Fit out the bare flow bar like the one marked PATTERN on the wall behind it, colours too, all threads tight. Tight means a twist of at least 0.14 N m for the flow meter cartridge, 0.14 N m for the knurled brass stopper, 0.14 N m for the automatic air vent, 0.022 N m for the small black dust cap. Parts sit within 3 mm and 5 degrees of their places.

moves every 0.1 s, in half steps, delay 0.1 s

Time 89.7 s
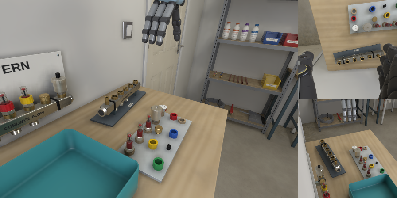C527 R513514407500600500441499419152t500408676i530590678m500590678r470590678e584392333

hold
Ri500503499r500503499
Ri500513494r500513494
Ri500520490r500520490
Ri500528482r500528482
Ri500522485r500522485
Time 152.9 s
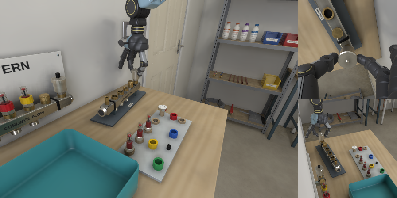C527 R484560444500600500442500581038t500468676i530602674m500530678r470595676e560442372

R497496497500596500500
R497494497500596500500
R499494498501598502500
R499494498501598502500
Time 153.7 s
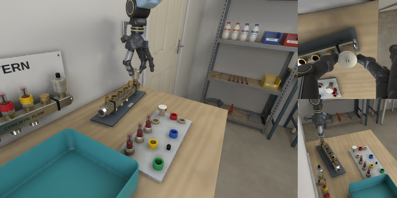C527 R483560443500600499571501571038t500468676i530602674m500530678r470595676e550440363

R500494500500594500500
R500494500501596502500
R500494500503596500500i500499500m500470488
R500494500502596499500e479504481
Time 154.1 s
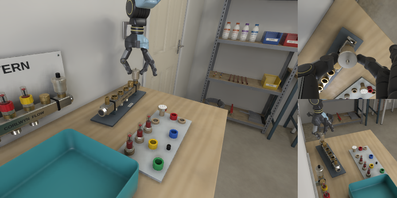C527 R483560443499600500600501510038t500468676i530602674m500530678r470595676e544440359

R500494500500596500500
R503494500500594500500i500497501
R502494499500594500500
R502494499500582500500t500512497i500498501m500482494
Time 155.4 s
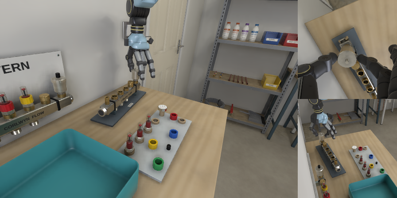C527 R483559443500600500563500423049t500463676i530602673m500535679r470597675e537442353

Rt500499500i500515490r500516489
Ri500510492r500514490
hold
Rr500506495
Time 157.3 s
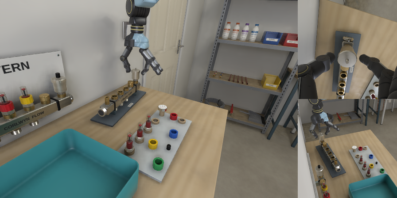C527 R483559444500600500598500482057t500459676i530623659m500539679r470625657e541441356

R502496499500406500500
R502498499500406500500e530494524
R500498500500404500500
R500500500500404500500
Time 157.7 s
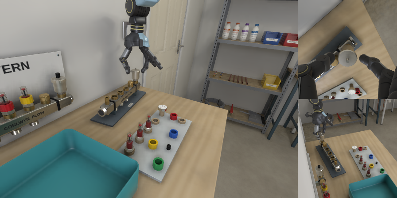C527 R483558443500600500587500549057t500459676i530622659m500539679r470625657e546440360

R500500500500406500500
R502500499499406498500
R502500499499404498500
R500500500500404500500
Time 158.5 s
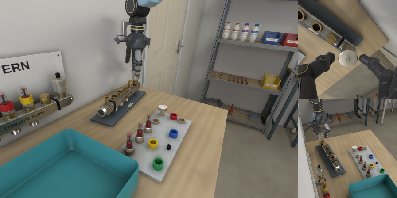C527 R483558443500600500468500595057t500459676i530622659m500539679r470625657e556440368

R502498499500404500500
R497498500498404501500i500504496
R493500498500404500500i500506494
R497502500500406500500i500507493
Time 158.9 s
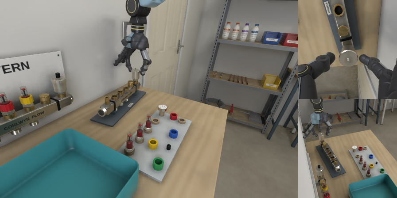C527 R484558444500600500415500552057t500459676i530619662m500539679r470624658e562442373

R497500500500406500500i500506495
R496502501499406498500
R494502499499406498500r500507494e521518519
R499500498500408500500r500506494
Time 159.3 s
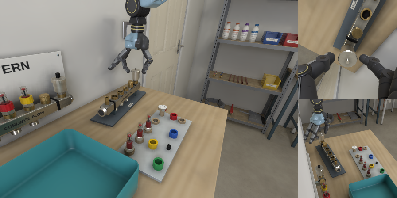C527 R483559444500600500401500487057t500459676i530623658m500539679r470623659e566444376

R502500499500408500500r500502498
R502500499500408500500i500501499r500500501
R499500498499408498500
R500500500499410498500e521522519
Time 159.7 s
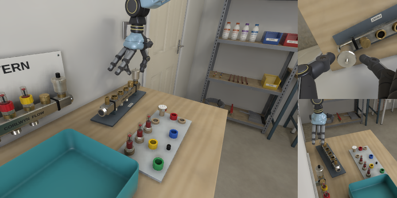C527 R483558443500600500431500428057t500459676i530624658m500539679r470626656e571447380

R500502500500410500500
R500506500500408500500
R500502500500408500500r500501499
R499504498500408500500e518524519
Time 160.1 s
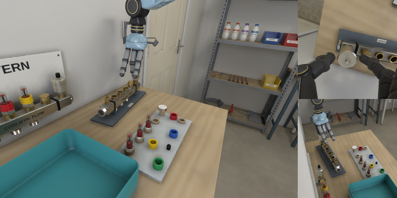C527 R483559444500600500490500400057t500459676i530623658m500539679r470623658e575451384

R500504500500408500500e533542530
R500504500500406500500r500502498e544566541
R500502500500426500500e538564536
R500502500500464500500
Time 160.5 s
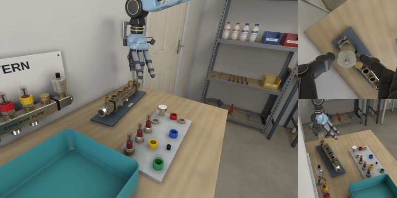C527 R483559444500600500554500416057t500459676i530623658m500539679r470623659e581459390

hold
hold
R500500500t500504500m500496500r500502498
Rt500505500m500494500
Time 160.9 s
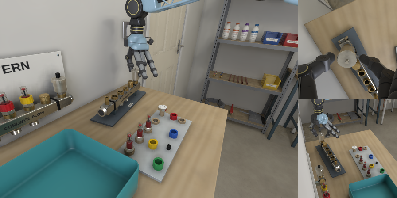C527 R483560444500600500561500421057t500459676i530623658m500539679r470623659e583463392

Rt500505500
Rt500505500m500494500
Rt500505500m500494500
Rt500505500m500494500
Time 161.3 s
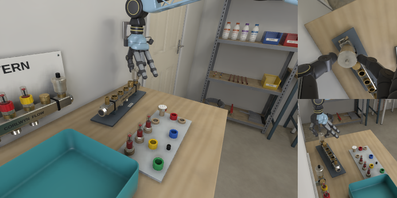C527 R483560444500600500561500421045t500464676i530623658m500532678r470622659e583463392

Rt500501500m500498500
Rt500507498i500499500m500488496r500501499
Rt500515496i500496503m500477492r500497502
Rt500520493i500493506m500470488r500493505
Rt500519494i500493505r500492506
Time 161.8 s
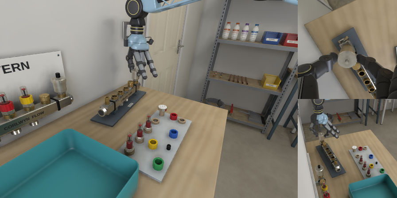C527 R483560444500600500561500421040t500466676i530619662m500529678r470620661e583463392

Rt500520494i500494504m500470489r500495504
Ri500495504r500498501
Ri500492505
Rr500499500
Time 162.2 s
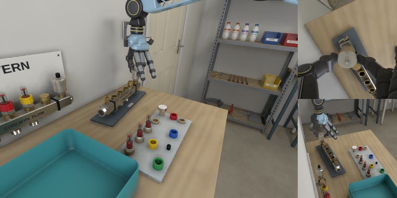C527 R483560444500600500561500421038t500468675i530611668m500529678r470609670e583463392

Ri500495503r500495503
Ri500496502r500493504
R502496499i500496502r500493504
hold
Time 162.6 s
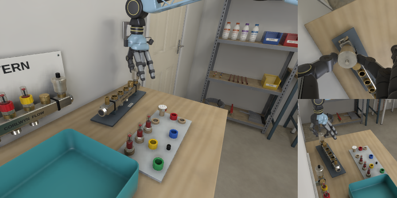C527 R483560444500600500561500421038t500468675i530604672m500529678r470605672e583463392

Ri500496502r500496502
hold
Ri500496502r500497501
R500496500500504500500
R500496497500536500500r500497501e479466484
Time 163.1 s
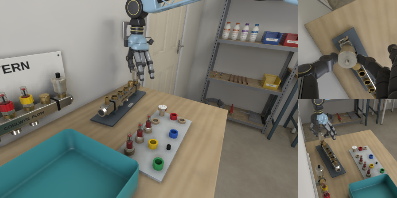C527 R483560444500600500561500420038t500467675i530598675m500529678r470598675e584463392

R502496499500570500500i500498501r500497501e466446471
R502496499500588500500
R502496499498590501500
R502496499498590501500
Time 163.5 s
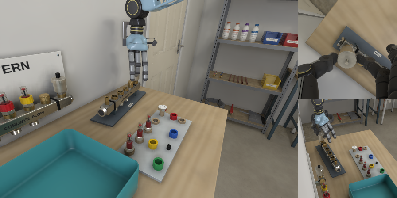C527 R483560444500600500516501401038t500467676i530597676m500528678r470595676e579456388

R502496499499590498500
R502496499499592498500
R502496499500592500500
R503496497500592500500e487484487
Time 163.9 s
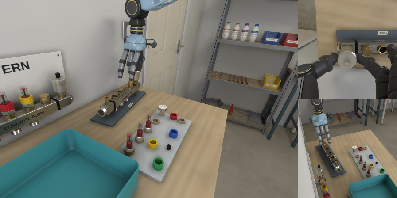C527 R483560444500600500453500412038t500467676i530596676m500529678r470595676e575452385

R502496496500590500500
R502496496498590501500
R502496496500592500500
R502496496500592500500
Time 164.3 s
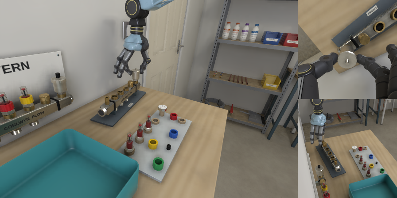C527 R483560444500600500409500459038t500467676i530596676m500529678r470595676e572449382

R502496496500594500500
R501496494501594502500e486484486
R501496494501594502500
R501496494500594503500
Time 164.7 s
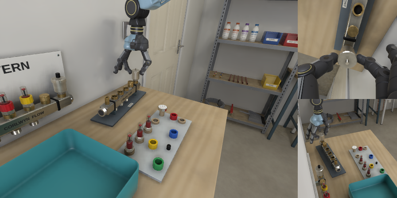C527 R483560444500600500403500525038t500468676i530596676m500529678r470595676e567446378

R499496496498596501500
R499496496500596500500
R499496496500594500500
R499494496501594502500
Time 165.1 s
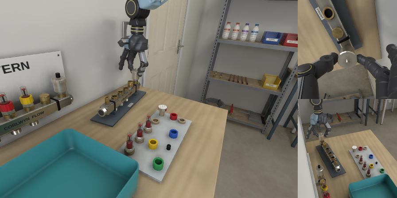C527 R483560444500600500441500580038t500468676i530596676m500529678r470595676e563443374

R499496496501594502500
R499496496501594502500e479490481
R497494497500596500500
R497494497500596500500
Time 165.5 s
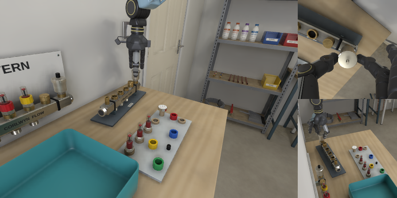C527 R484560444500600500504500600038t500468676i530596676m500529678r470595676e558441370

R499494498502594499500
R499494498503594500500
R499494498503594500500e478494482
R499494498501594502500
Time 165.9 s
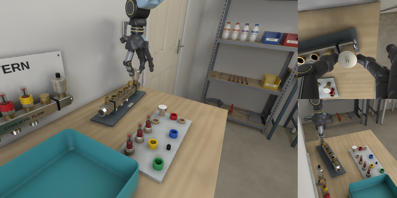C527 R483560443500600500567500574038t500468676i530596676m500530679r470595676e553440366

R499494498500594500500
R500494500500594500500
R500494500502594499500
R500494500502594499500
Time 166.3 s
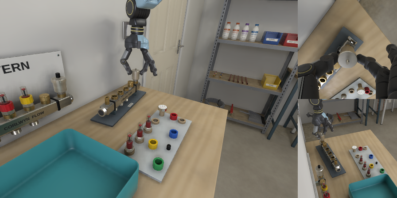C527 R483560443499600499599501515038t500468676i530596676m500529678r470595676e548440362

R500494500502594499500
R500494500500590500500
R502494499500580500500
R502494499502570499500
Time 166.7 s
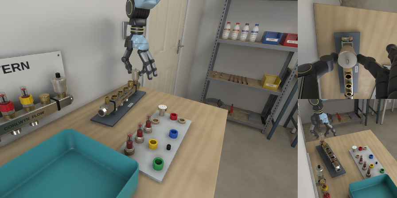C527 R483560443499600499587500451038t500468676i530596676m500529678r470595676e542441357

R502494499502558499500
R502494499500544500500e479506484
R504494502500526500500
hold
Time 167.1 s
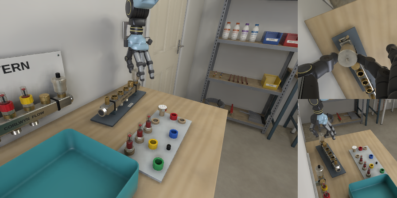C527 R482560443499600500564500423038t500468676i530596676m500529679r470595676e538442354

hold
Rt500514496m500477492
Rt500505499m500492498
Rt500499500m500501500
hold
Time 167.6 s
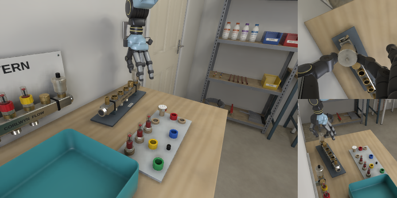C527 R482560443499600500563500422039t500468676i530596676m500529679r470595676e537442353

hold
R504500502499502498500t500500499m500500499
Rt500498500m500502500
R502502499500500500500t500494499i500509495m500507499r500510495
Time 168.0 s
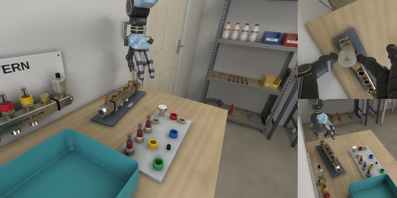C527 R483559443500600500562500421043t500465676i530596676m500532679r470595676e537442353

R502500499t500491500i500517490m500509499r500519489
Rt500494500i500517490m500506499r500520488
Rt500498500i500516489m500502500r500519487
Ri500513490
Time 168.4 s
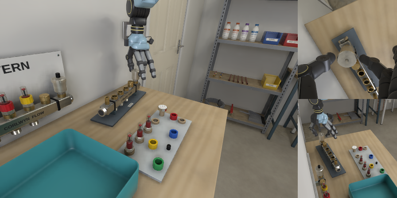C527 R483560443500600500562500421058t500459676i530610668m500539678r470611667e537442353

R500496500i500510492m500499500r500508493
R500480500i500507494r500504496e493496488
R503464495500496500500t500501500m500498500r500503497e488486476
R512454467500478500500t500505500m500495500
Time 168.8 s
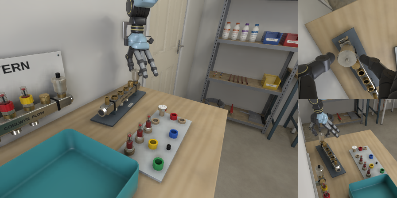C527 R483558444500600500562500421057t500459676i530623658m500539678r470622658e537442352

R520458437500458500500t500508500m500492500
R531474415500446500500t500511500m500490500r500501500
R535494401499442498500t500512500m500489500
R534508397499440498500t500502500m500497500r500499501
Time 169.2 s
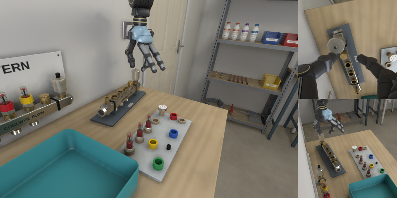C527 R487551433499600500580501440044t500465676i530625657m500532678r470625656e540428344

R535512398499440498500t500508498i500495504m500487496r500496504
R537516400499440498500t500501500i500501500m500498500r500499500
R535518398499440498500t500501500i500501499r500501499
R535520398499440498500t500507499i500499501m500492498r500498502
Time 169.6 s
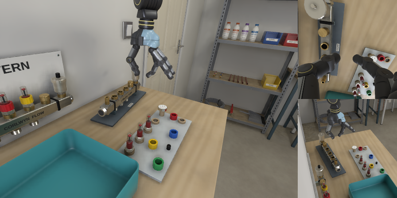C527 R494553411499600500598501479026t500472675i530622659m500521676r470623659e547414334

R535522398499440498500t500500501i500501499m500501501r500502499
R537526400499440498500m500500501
R535526401499442498500t500499501m500505502e531468485
R535526401499442498500e531472487
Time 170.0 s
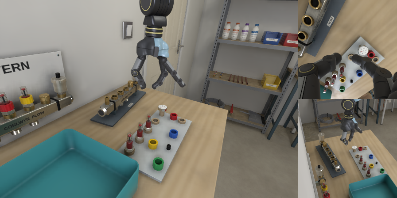C527 R502558390500600501597500523024t500474676i530624658m500521677r470624658e553405328

R534528402499440498500t500501500
R534532402499440498500
R534534402497440500500
R535536404497442500500
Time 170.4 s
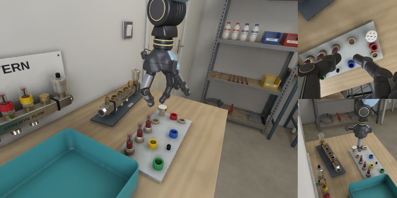C527 R509564370500600501578500562027t500474676i530624657m500523678r470623658e558400325

R535538407500442500500
R530538413500446500500
R526538424499452498500
R519536448499462498500
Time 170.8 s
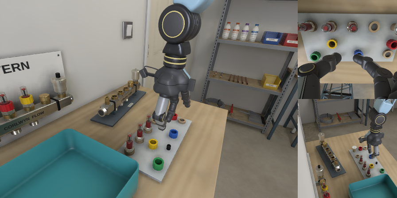C527 R516572350500600501546500589026t500474676i530624657m500523678r470623658e559399322

R512532464497472500500
R506520482498486501500
hold
R500500500500500500500
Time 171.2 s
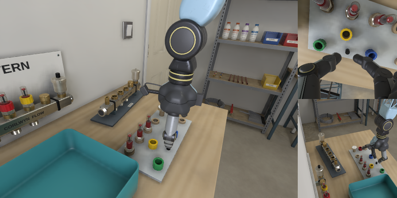C527 R519578342500600500526500597026t500474676i530624657m500523678r470623658e556401323

hold
R500502500
R500518500
R500536500
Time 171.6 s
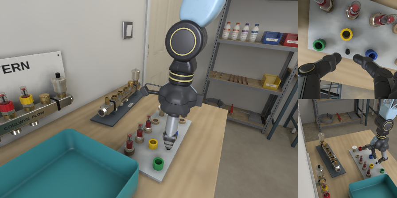C527 R519579342500600500525500597026t500474676i530624657m500523678r470623658e555401323

R500540500
R501530502
R501514502
hold
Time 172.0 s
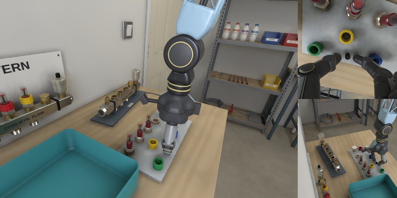C527 R519586342500600500526500597026t500474676i530624657m500523678r470623658e550406326

hold
Rt500503500m500496500
Rt500505500m500495500
Rm500495500
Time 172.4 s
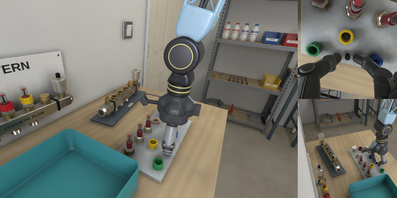C527 R519586342500600500526500597024t500475676i530624657m500522678r470623658e550407326

Rt500505500m500495500
Rt500505500m500495500
Rt500505500m500495500
Rt500505500m500495500
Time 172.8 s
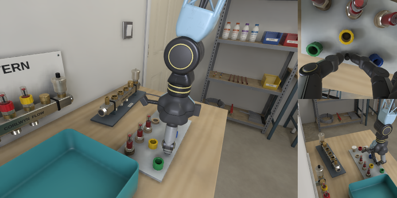C527 R519586342500600500526500597013t500480676i530624657m500516678r470623658e550406326

Rt500501500m500498499
Rt500503498i500497503m500493497r500499500
Rt500505498i500493506m500490496r500495504
Ri500493506m500491496r500491507
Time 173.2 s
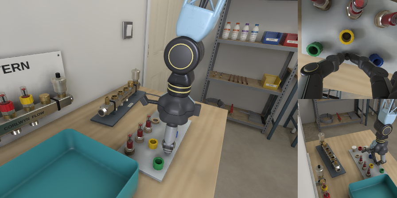C527 R519586342500600500526500597010t500482676i530623658m500515678r470621660e550406326

Rt500506498i500492506m500491497r500492506
Ri500492506r500495504
Ri500492506r500498501
Ri500492505
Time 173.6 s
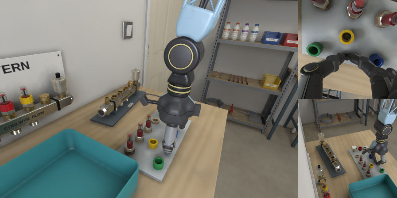C527 R519586342500600500526500597009t500482676i530614665m500514678r470609670e550406326

Ri500492505
Ri500492505r500496502
R500502500i500492505r500494504
Ri500492504r500493504
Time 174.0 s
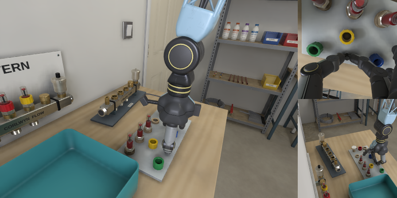C527 R519586342500600500526500597009t500482676i530604672m500514678r470607671e550406326

hold
Ri500495502r500498501
Ri500496502r500498501
hold
hold
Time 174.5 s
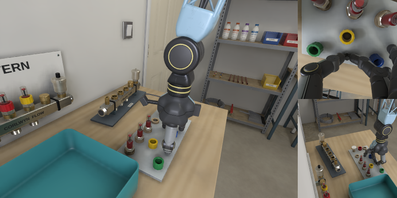C527 R519586342500600500526500597009t500482675i530596675m500514678r470601674e550407326

hold
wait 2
R500494500
R500486500
R500482500
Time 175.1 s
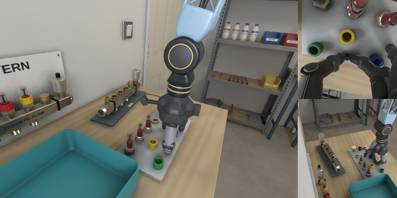C527 R519586342500600500526500597009t500482676i530594677m500514678r470600675e550406326

R500480503500496500500
R494472518500474500500
R488464539500446500500e545486533
R480460558499426498500e557492554
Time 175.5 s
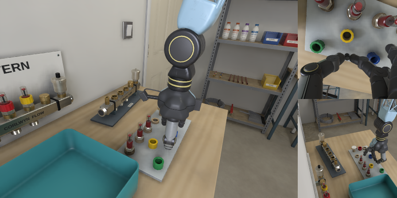C527 R518581343500600500519500598009t500482676i530594677m500514678r470600675e554403325

R476462572499414498500
R473464577500410500500
R473466577500410500500
R474468576500410500500
